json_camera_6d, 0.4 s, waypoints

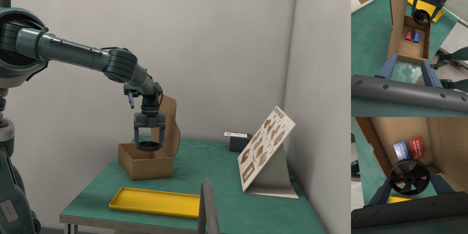R -101 106 1363, -5 98 19, 95 -1 31, 82. L -159 -51 1602, 21 83 -51, -93 0 -37, 55. Base. Camera 1251, 6 -98 -19
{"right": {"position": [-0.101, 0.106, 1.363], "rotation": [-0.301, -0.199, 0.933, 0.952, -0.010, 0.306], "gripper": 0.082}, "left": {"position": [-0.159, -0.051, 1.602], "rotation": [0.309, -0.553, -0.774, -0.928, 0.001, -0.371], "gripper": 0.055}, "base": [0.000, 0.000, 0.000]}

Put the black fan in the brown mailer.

{"right": {"position": [-0.137, 0.101, 1.476], "rotation": [-0.366, -0.200, 0.909, 0.929, -0.025, 0.369], "gripper": 0.072}, "left": {"position": [-0.159, -0.051, 1.602], "rotation": [0.308, -0.554, -0.773, -0.929, 0.001, -0.371], "gripper": 0.055}, "base": [0.000, 0.000, 0.000]}
